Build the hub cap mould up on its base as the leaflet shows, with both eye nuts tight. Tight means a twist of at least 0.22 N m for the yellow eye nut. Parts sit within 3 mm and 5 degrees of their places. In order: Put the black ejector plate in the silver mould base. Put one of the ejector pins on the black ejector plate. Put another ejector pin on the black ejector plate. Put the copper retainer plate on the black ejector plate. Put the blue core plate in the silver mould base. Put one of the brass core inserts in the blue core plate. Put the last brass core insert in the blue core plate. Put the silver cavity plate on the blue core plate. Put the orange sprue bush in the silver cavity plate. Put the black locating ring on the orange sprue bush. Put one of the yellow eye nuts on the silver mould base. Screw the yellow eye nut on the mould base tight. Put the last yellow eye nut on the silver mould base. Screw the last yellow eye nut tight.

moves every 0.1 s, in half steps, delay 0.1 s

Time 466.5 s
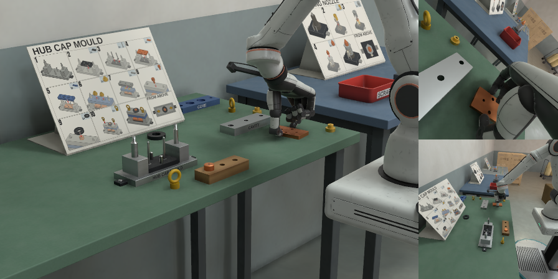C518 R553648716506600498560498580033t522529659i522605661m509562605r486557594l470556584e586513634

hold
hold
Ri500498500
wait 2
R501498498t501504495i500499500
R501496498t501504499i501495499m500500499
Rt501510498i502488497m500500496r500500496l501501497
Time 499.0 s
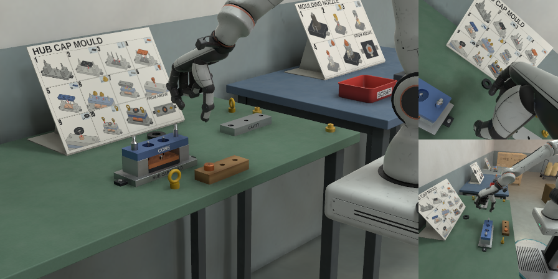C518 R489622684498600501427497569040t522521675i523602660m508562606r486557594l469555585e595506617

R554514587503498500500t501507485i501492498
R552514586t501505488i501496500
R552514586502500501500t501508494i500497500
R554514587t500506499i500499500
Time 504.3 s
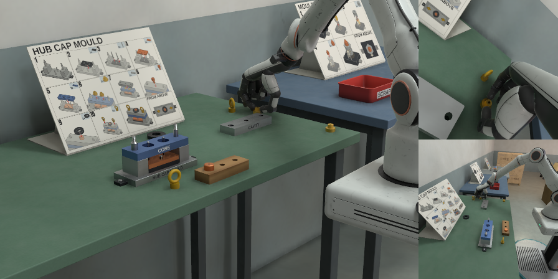C518 R537648767497600503426496567008t525544654i525586657m509562600r486557590l470556581e595528665

R501480498i500497499m500500496r500501496l500501497
R500474497m500501496r500501497l500501497
R500472497m500501498r500502498
R501470498l500500499
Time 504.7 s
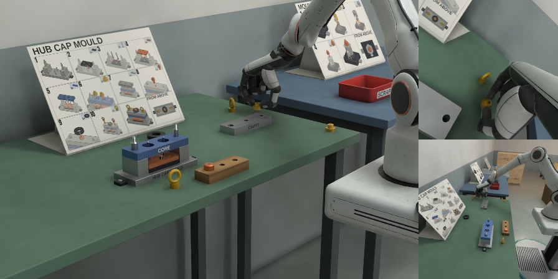C518 R537644767497600503426496567008t524544654i525586657m509562595r486558585l470558577e595527663

R501472498
R501482498
hold
hold
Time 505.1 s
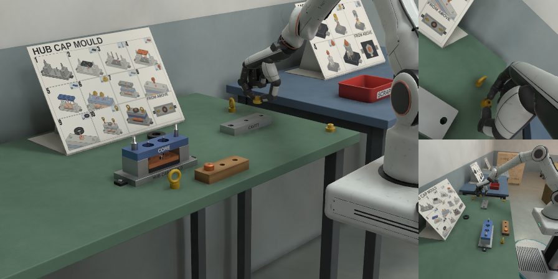C518 R537639767497600503426496567009t524544654i525586657m509563595r486559585l469557576e596525661

R496490492500498500500
R491480483
R481474462500496500500
R469474443500492500500
R458474427500488500500i501496498
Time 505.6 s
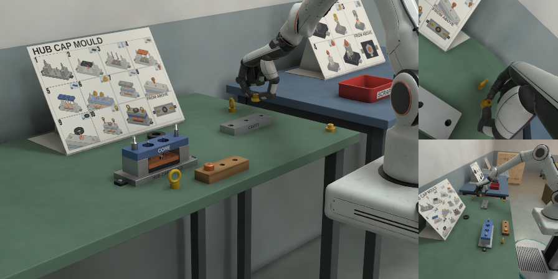C518 R535636763497600503425496566009t524545654i525586657m509563595r486559585l469557576e596523658

R452474415497486500500m500500499r499501499
R452476412497486500500t501505499i501495498m500500498r499501498l500501499
R450476411497486500500m500501497r499501497l500501498
R450476411497484500500t501506498i501494497m500501496r500501497l500501497
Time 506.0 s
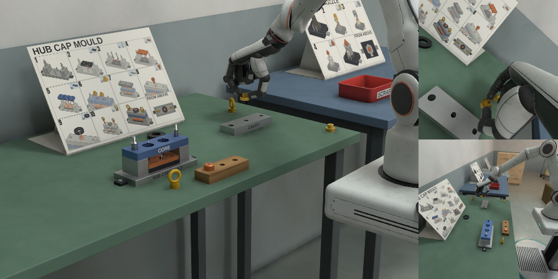C518 R525631746496600503419495558009t524544655i525586657m509563594r486560584l469558576e595516648

R449476412497484500500t500507497i501493497r500501497
R451476414497482500500
R452478412497482500500m500500499r500501498l501501499
R450478411497482500500
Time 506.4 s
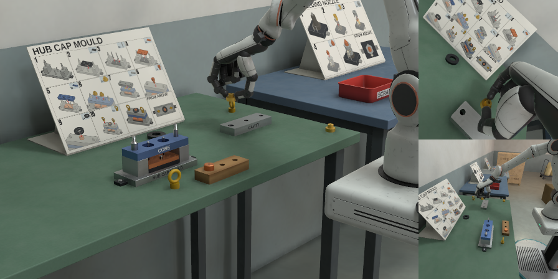C518 R514626726496600502412496548009t524545655i525586657m509564590r486560580l469559573e595511637

R449478410497480500500
R450478411496480502500
R452478415496482502500
R450478411497482500500
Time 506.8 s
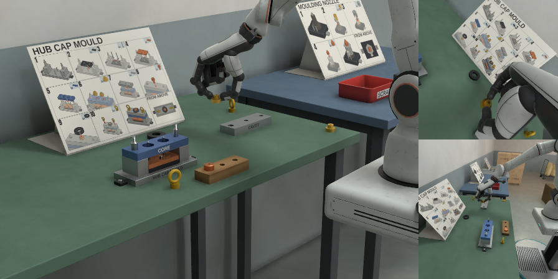C518 R503622707496600501406496535009t524545655i525586657m509564589r486561580l469560572e595508629

R450480411497482500500
R451482414497482500500
R451482414497482500500
R450482411496482502500
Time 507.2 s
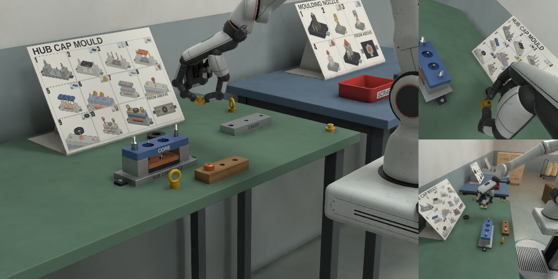C518 R492618687497600500403497522009t524545655i525586657m509564589r486561580l469560572e596507623

R451484414496484502500
R449488412497484500500
R451494414499486502500
R452504415499488502500
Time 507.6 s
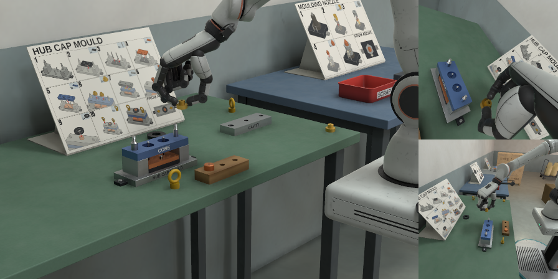C518 R481615667497600498400497509009t524545655i525586657m509564589r486561580l469560572e594507619

R456516420497488500500
R470536447496490502500
R486548472498492503500
R497540490
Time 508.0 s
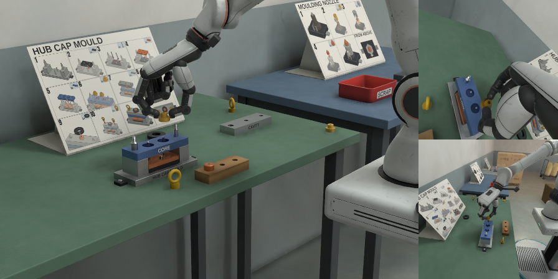C518 R472619651498600497400498501009t524545655i525586657m509564589r486561580l469560572e589508618

R501524498499498502500
R503510502
Rt501505498i501495498
Rt501503498i501497498m500500501r500500501l500499501
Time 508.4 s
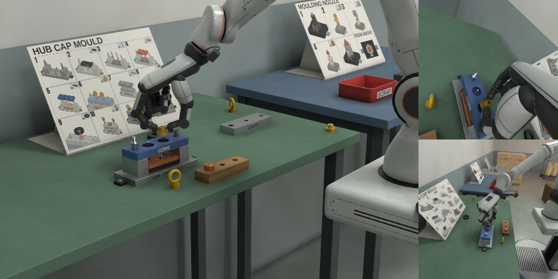C518 R471626649498600497400498498009t524545655i525586657m509564589r486561580l469560572e586509619

Rm500499503r500499502l501499502
Rm500499504r500499503l501498503
Rm500499504r500499503l501499503
hold
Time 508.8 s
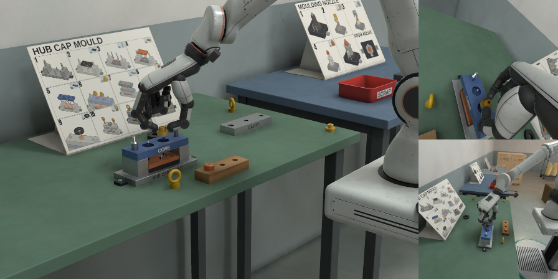C518 R471626650497600497400497498009t524544654i525586657m509563592r486560582l469558574e586509619

R504498501
hold
hold
hold
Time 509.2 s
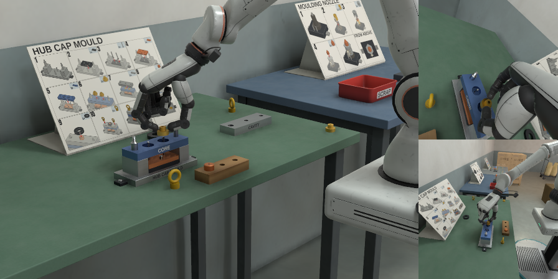C518 R471626650497600497400497498009t524544654i525586657m509563594r486560584l469558576e586509620

R502500501
R503502502502500501500
R503504502
R503504500
R503508500
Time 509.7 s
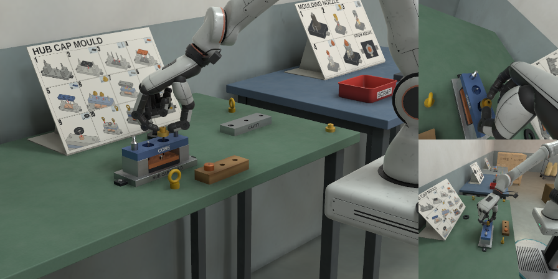C518 R471627650497600497400497498009t524544654i525586657m509563594r486560584l469558576e586509620

R503508500
R503508500
R503508500
R503508500t501504499i500496499
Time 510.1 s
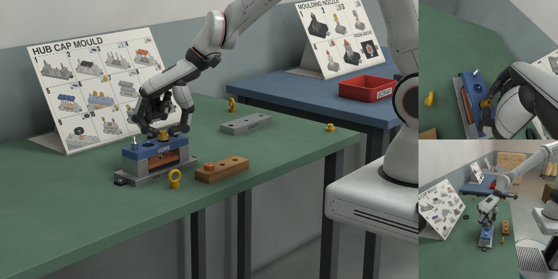C518 R471629650497600497400497498009t525544654i525586657m509563594r486560584l469558576e585509620

R503508500t501505499m500500499r500500499
R503508500i501495498m500501497r499501498l500501498
R502508501t500506498i501494497r499501497
R502506501m500501497r499501497l500501497
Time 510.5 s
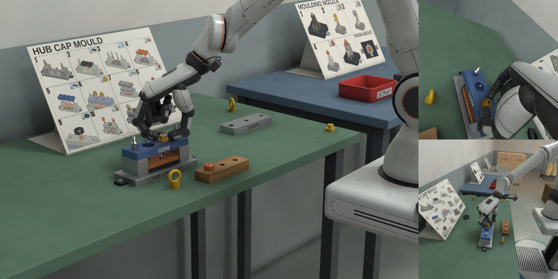C518 R471631650497600497400497498009t525545655i525586657m509563592r486560583l469558575e584510621

R503498500m500501498
Rm500500498r500501498
hold
hold
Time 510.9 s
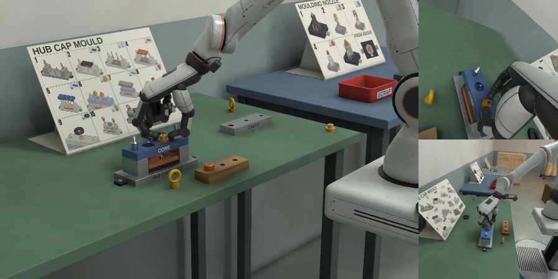C518 R472631650497600497400497498009t525545655i525586657m509564589r485561580l469559572e584510621

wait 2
Rt501505498i501495498
Rt500501499i500499499
Rt500499500i500501500
Rt500498500i500502500
Rt500497500i500503500
Rt500496500i500503500
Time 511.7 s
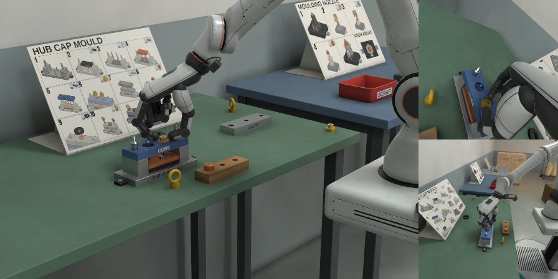C518 R471631650497600497400497498010t525544655i525586657m509564589r486561580l469559572e584510621

Rt500496500i499504500
hold
hold
hold
